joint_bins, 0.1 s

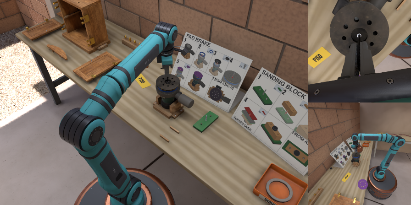R joints -5 -15 103 0 92 -125, 500 36 247, 0 0 -100, -76 -64 0, 5. Base. Camera -327 -559 1084, 54 45 -71, 60 -80 -5

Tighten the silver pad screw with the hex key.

128 128 128 129 127 170 1 128 128 128
